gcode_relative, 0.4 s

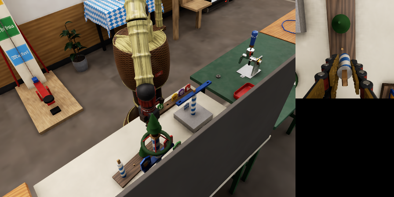R 575 -319 127, 0 0 -100, -98 -20 0, 23. Base. Camera 1168 -638 1012, -63 34 -69, 56 82 -10

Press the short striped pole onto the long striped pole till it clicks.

G91 G1 X-18.4 Y45.1 Z80.9 A0.3 B0.2 C-2.3 S0.2
